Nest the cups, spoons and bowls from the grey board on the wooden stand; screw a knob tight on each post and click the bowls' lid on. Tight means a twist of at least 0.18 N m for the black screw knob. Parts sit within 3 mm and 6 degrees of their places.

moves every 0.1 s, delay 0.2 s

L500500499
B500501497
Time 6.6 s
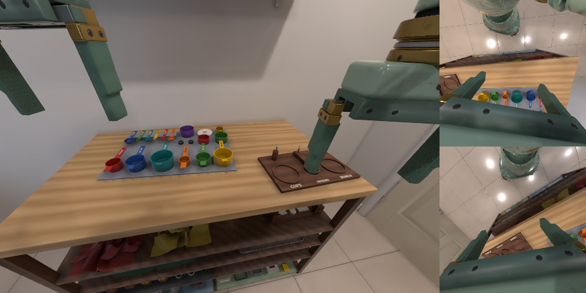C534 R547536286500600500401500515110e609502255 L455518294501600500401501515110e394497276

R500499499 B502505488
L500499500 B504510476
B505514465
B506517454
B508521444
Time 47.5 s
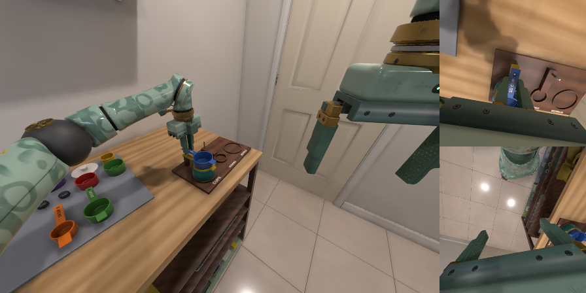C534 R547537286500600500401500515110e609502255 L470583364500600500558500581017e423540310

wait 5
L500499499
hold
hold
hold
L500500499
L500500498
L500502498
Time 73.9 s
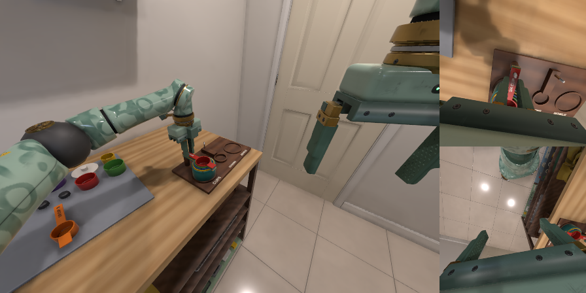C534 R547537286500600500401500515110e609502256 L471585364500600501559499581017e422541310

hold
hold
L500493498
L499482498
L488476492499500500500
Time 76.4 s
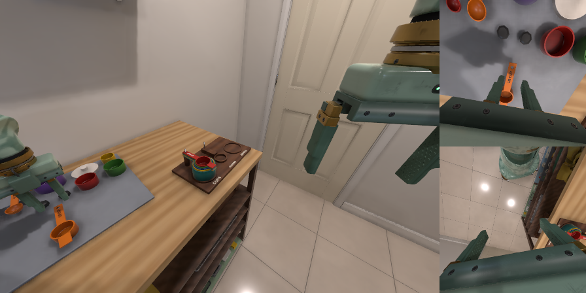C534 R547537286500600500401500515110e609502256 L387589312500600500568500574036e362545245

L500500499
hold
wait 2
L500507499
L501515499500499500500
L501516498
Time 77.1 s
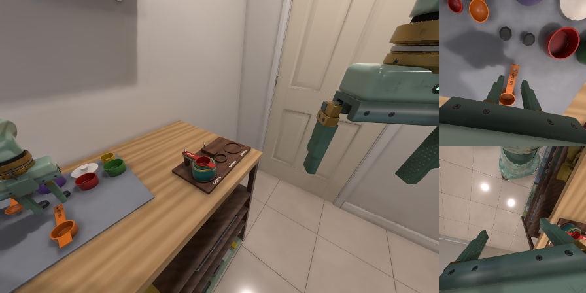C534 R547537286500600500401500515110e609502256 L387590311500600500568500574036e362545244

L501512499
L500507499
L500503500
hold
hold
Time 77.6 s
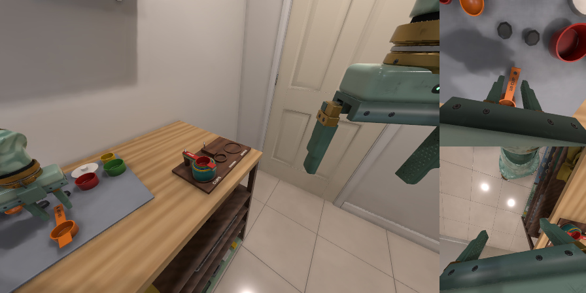C534 R547537286500600500401500515110e609502256 L387597311500600500567500574036e362546243

L500499499500500500464
hold
hold
L500500500
L500498500
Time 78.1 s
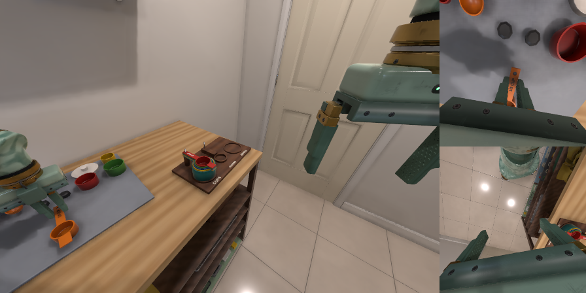C534 R547537286500600500401500515110e609502256 L387597311500600500567500574017e362546243

L500488499
L500478499
L500472500
L500471500
L500482500
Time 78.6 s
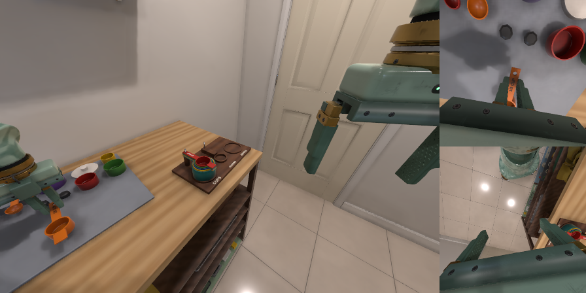C534 R547537286500600500401500515110e609502256 L387591311500600500567500574017e362545243

L500493500
hold
hold
hold
L510495505
L522490512
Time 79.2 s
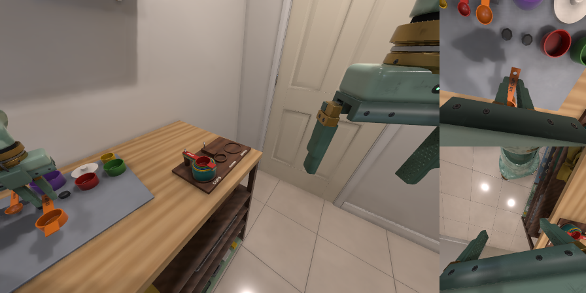C534 R547537286500600500401500515110e609502256 L387584311500600500567500574017e362545245

L536486520
L545484525500498500500
L551487529500497500500
L553492530500497499500e522490550
L554496531500497499500
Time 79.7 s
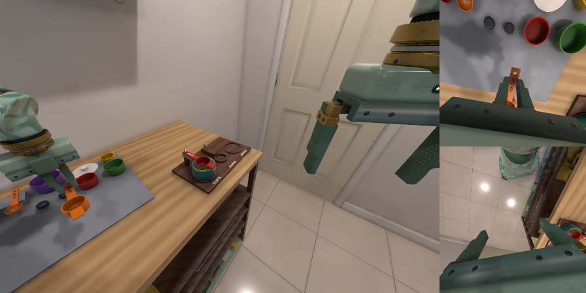C534 R547537286500600500401500515110e609502256 L404578321500600500566500576017e367542265

L554498531501496500500
L555500530501496500500
L554500530501497499500
L553499531501498499500
L554499531501498499500
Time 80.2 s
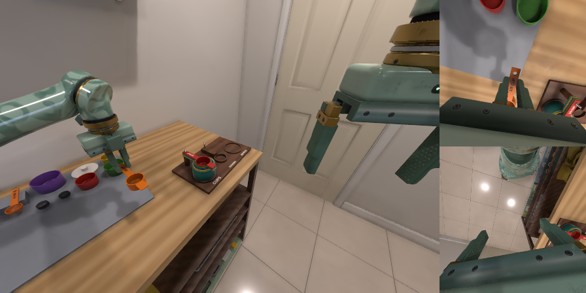C534 R547537286500600500401500515110e609502255 L430577336499600499561501579017e381539286

L554500531
L553500531
L549500529
L542501524501500500500
L530502518
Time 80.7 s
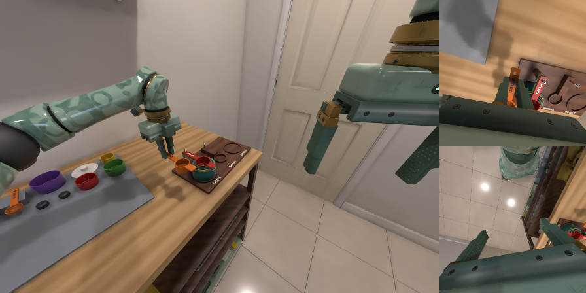C534 R547537286500600500401500515110e609502255 L459577352500600499559501581017e407537304

L520502513
L510501507
L503501503
L500500500
hold
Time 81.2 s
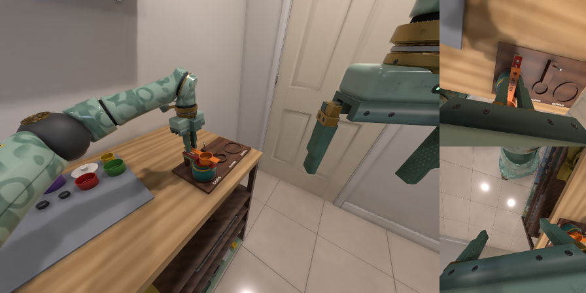C534 R547537286500600500401500515110e609502255 L474578361500600500559500581017e424536310

hold
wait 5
L499499500
hold
hold
hold
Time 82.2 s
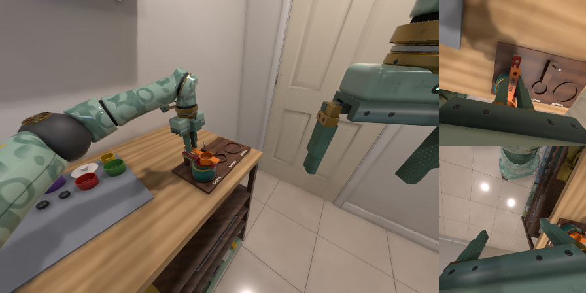C534 R547537286500600500401500515110e609502255 L474578361500600500559500581017e424536310

L497500502
L493500504
L491501505500501500500
L492501505
L495502503
L498503501
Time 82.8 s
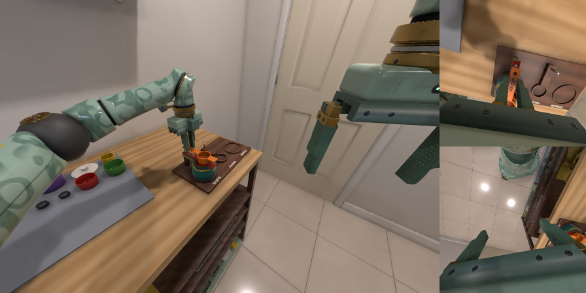C534 R547537286500600500401500515110e609502255 L471578363500600500559500581017e424536310

L500505500
L500506500
L500506499
L500506499
L500505499
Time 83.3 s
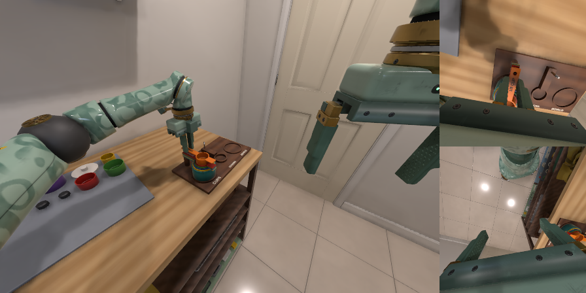C534 R547537286500600500401500515110e609502255 L471581364500600500559500580017e423538310

hold
hold
hold
hold
hold
L500500500
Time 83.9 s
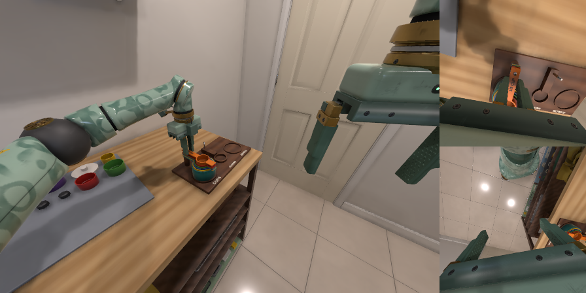C534 R547537286500600500401500515110e609502255 L471583363500600500559500580017e423539310

L500501500
L500503499
L500503499
L500503499
L500503500
hold
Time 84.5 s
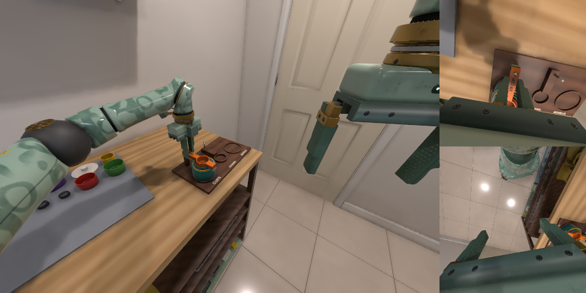C534 R547537286500600500401500515110e609502255 L471584364500600500559500580017e423540310

hold
hold
L500501499
L500500499
hold
L500501499
L500502499
L500503499
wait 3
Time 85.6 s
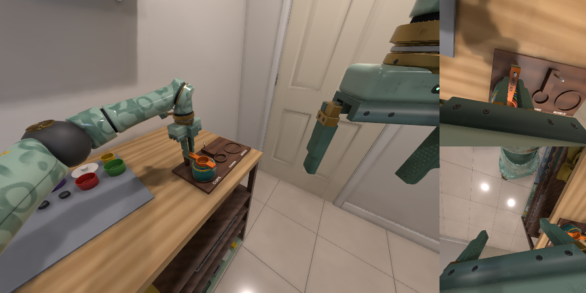C534 R547537286500600500401500515110e609502256 L471584364500600500559500581017e423540310

hold
L500500500500500500500
hold
hold
hold
L500500499500500500519
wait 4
L499492499
L496482498
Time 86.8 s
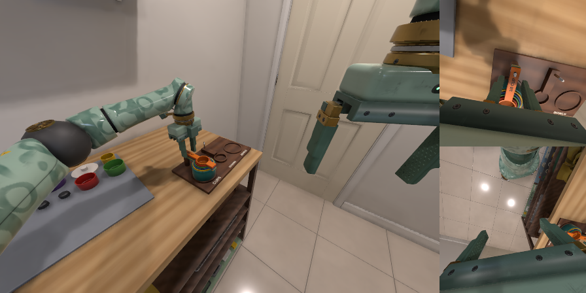C534 R547537286500600500401500515110e609502255 L471585364500600500559500581036e423540310

L482479491
L465483481500500500494
L451489475
L445496473
L445500472499501500500
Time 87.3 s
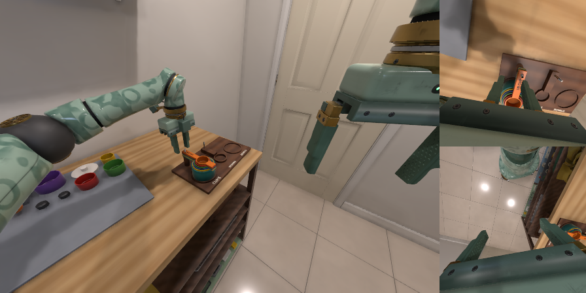C534 R547537286500600500401500515110e609502255 L460577359500600501559499580030e408536305

L445500472
L445500472499502500500
L444501472
L445501472499501500500
L444500472499501500500
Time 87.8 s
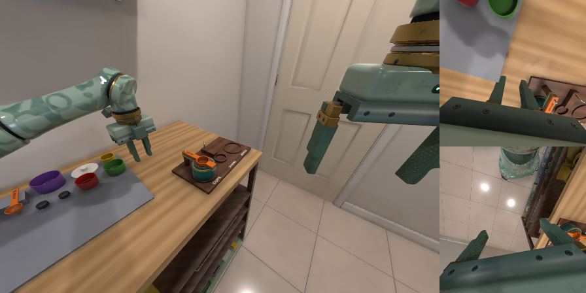C534 R547537286500600500401500515110e609502255 L431577344501600501561499579030e383538288

L445500472
L445501472500502501500
L445501472
L444500472
L445500473499501500500
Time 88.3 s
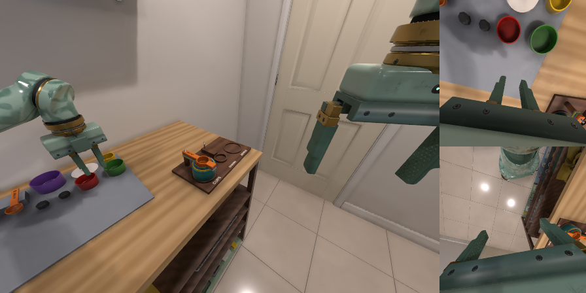C534 R547537286500600500401500515110e609502255 L404577331501600501563499578030e370540269

L445500473499502500500
L445501473
L445500473500501501500
L444500472500501501500
L444501473500502501500
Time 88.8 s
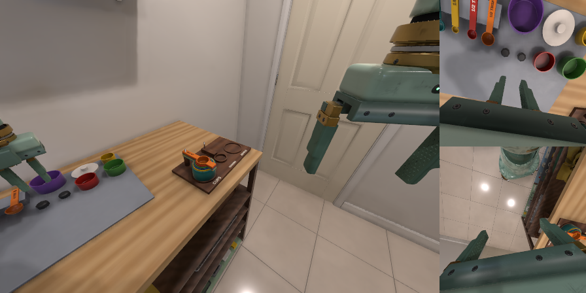C534 R547537286500600500401500515110e609502256 L375577317501600500564499576030e362544249

L444501473e499495477
L444500473499501501500e500490479
L444500472499501501500e500487485
L444500473500501501500
L445504474500501501500
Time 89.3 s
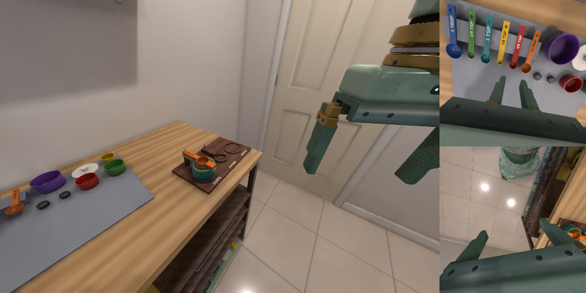C534 R547537287500600500401500515110e609502256 L342578301501600500566499575030e361542234

L447511474500501501500
L453519477
L461525481
L472523487
L481517491
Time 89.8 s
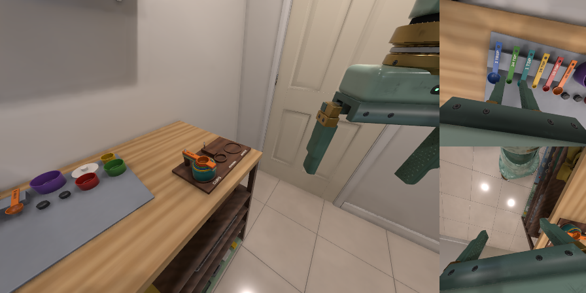C534 R547537287500600500401500515110e609502256 L317583289501600500568499574030e361541234

L488510494
hold
L499500500
hold
L500500500
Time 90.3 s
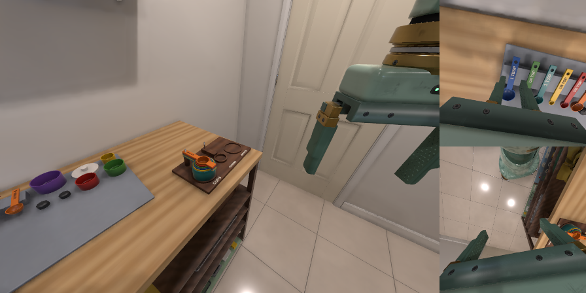C534 R547537287500600500401500515110e609502256 L308591285501600500568500574030e361542236

hold
hold
L497507500501500500500
L495513501
L497515501
L499512500
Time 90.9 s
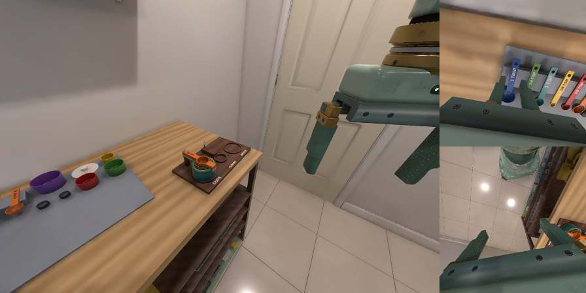C534 R547537287500600500401500515110e609502256 L307593285500600500568500574030e361543236

L500507499
hold
hold
L500500500500500500470
hold
hold
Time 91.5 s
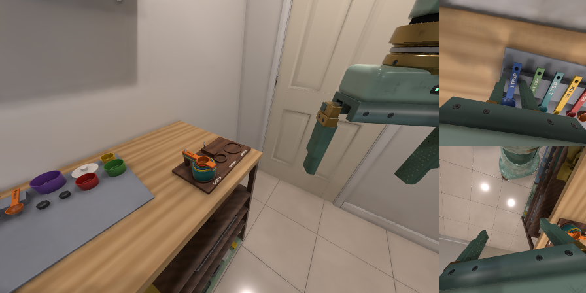C534 R547537287500600500401500515110e609502256 L307597285500600500568500574030e361544237

hold
L500498500
L500490499
L502482498
L508479493e500499487
L512482490
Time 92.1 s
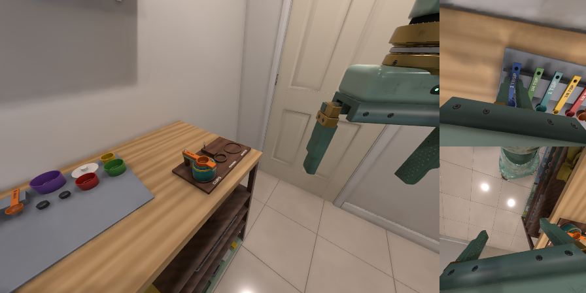C534 R547537287500600500401500515110e609502256 L307595285500600500568500574014e361543236

L509490492
L504497497
L501499500
hold
hold
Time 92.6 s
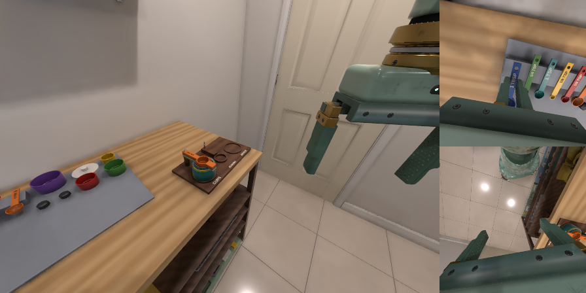C534 R547537287500600500401500515110e609502256 L310589282500600500568500574014e361542231

hold
hold
B504498500
B510495500
B515491501
B520488501
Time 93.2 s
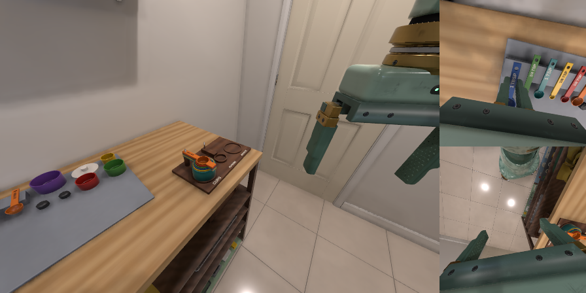C534 R547537287500600500401500515110e610502257 L311589283501600501568499574014e362543232

B523486501
B524486501
L500500499 B523487501
L500500499 B520488500
B515491500
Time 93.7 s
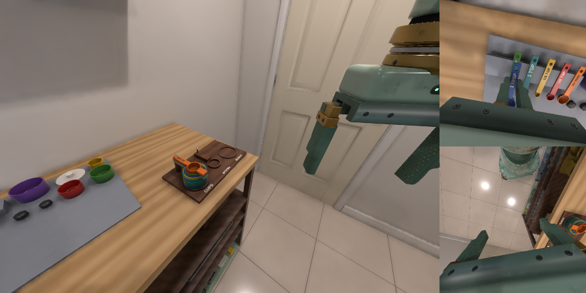C534 R547537287500600500401500515110e609502256 L310589282500600500568500574014e361542231

B509495500
hold
hold
hold
hold
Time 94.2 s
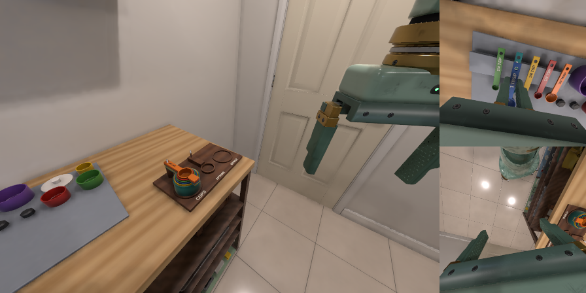C534 R547537287500600500401500515110e609502256 L311589282500600500568500574014e361542231

hold
hold
hold
L501487500
L504473501
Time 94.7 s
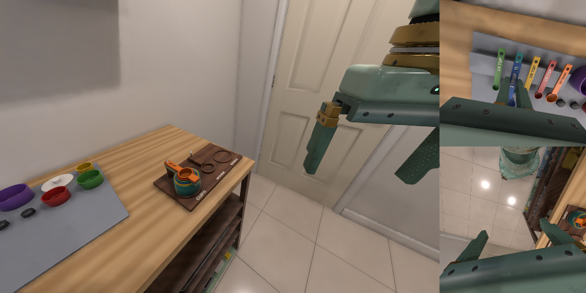C534 R547537287500600500401500515110e609502256 L311589282500600500568499574014e361542231

L513463506
L525461512e502481498
L540472519499500500500e502484495
L551488524499499500500
L556498526
